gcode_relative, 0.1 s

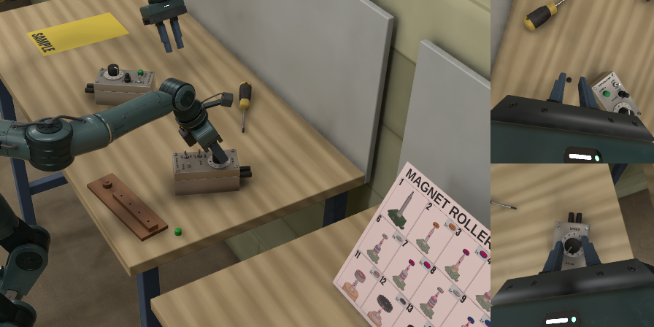R 672 -52 96, 42 19 -89, 41 -91 0, 35. L 554 362 128, 27 -38 -88, -81 -59 0, 25. Base. Camera 674 -1520 1247, 3 78 -63, 100 -2 2

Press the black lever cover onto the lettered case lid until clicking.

T1 G91 G1 X-0.3 Y-0.4 Z5.1
T2 G91 G1 X-0.1 Y-0.1 Z-14.8
